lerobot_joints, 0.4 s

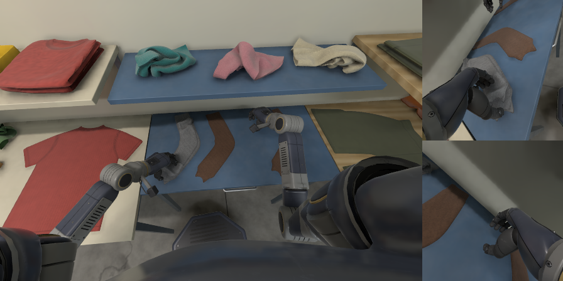R joints 64 13 -51 100 24 -61 -17, 519 -292 873, 20 2 -98, 98 7 20, 45, tips 15 17 125, 21 77 126, 4 77 125, -13 77 121, -28 79 109. L joints 93 40 -122 111 44 -47 -16, 375 131 819, 5 -5 -100, -69 72 -7, 66, tips 15 -7 124, 21 -87 126, 4 -87 125, -13 -88 122, -27 -88 110. Torso joints 617. Base. Head -10 58. Camera 100 -12 1463, 52 -9 -85, -17 -99 0
{"right_j1.pos": 64.5, "right_j2.pos": 13.4, "right_j3.pos": -50.8, "right_j4.pos": 99.6, "right_j5.pos": 24.1, "right_j6.pos": -60.6, "right_j7.pos": -16.7, "right_grip.pos": 47, "right_thumb_x.pos": 14.7, "right_thumb_y.pos": 17.0, "right_thumb_z.pos": 124.5, "right_index_x.pos": 20.7, "right_index_y.pos": 77.0, "right_index_z.pos": 125.5, "right_middle_x.pos": 3.9, "right_middle_y.pos": 76.6, "right_middle_z.pos": 125.4, "right_ring_x.pos": -12.5, "right_ring_y.pos": 77.1, "right_ring_z.pos": 121.2, "right_little_x.pos": -27.7, "right_little_y.pos": 79.1, "right_little_z.pos": 109.2, "left_j1.pos": 92.9, "left_j2.pos": 40.3, "left_j3.pos": -121.5, "left_j4.pos": 110.8, "left_j5.pos": 44.0, "left_j6.pos": -47.4, "left_j7.pos": -16.1, "left_grip.pos": 68, "left_thumb_x.pos": 15.0, "left_thumb_y.pos": -6.7, "left_thumb_z.pos": 124.5, "left_index_x.pos": 21.1, "left_index_y.pos": -87.5, "left_index_z.pos": 125.7, "left_middle_x.pos": 3.8, "left_middle_y.pos": -87.3, "left_middle_z.pos": 125.0, "left_ring_x.pos": -12.9, "left_ring_y.pos": -87.7, "left_ring_z.pos": 121.7, "left_little_x.pos": -26.8, "left_little_y.pos": -87.8, "left_little_z.pos": 109.6, "t1.pos": 616.7, "forward.pos": 0.0, "left.pos": 0.0, "turn_left.pos": 0.0, "pan.pos": -9.9, "tilt.pos": 58.1}

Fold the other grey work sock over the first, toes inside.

{"right_j1.pos": 64.5, "right_j2.pos": 13.4, "right_j3.pos": -50.8, "right_j4.pos": 99.5, "right_j5.pos": 24.0, "right_j6.pos": -60.6, "right_j7.pos": -16.6, "right_grip.pos": 47, "right_thumb_x.pos": 14.5, "right_thumb_y.pos": 17.1, "right_thumb_z.pos": 124.5, "right_index_x.pos": 20.7, "right_index_y.pos": 77.0, "right_index_z.pos": 125.5, "right_middle_x.pos": 3.9, "right_middle_y.pos": 77.0, "right_middle_z.pos": 125.3, "right_ring_x.pos": -12.5, "right_ring_y.pos": 77.2, "right_ring_z.pos": 121.2, "right_little_x.pos": -27.6, "right_little_y.pos": 79.2, "right_little_z.pos": 109.1, "left_j1.pos": 93.3, "left_j2.pos": 40.2, "left_j3.pos": -122.0, "left_j4.pos": 110.5, "left_j5.pos": 43.6, "left_j6.pos": -47.0, "left_j7.pos": -15.9, "left_grip.pos": 68, "left_thumb_x.pos": 15.0, "left_thumb_y.pos": -6.5, "left_thumb_z.pos": 124.4, "left_index_x.pos": 21.1, "left_index_y.pos": -87.7, "left_index_z.pos": 125.7, "left_middle_x.pos": 3.9, "left_middle_y.pos": -87.8, "left_middle_z.pos": 125.0, "left_ring_x.pos": -12.8, "left_ring_y.pos": -87.9, "left_ring_z.pos": 121.7, "left_little_x.pos": -27.1, "left_little_y.pos": -90.0, "left_little_z.pos": 109.5, "t1.pos": 616.7, "forward.pos": 0.0, "left.pos": 0.0, "turn_left.pos": 0.0, "pan.pos": -9.9, "tilt.pos": 58.1}
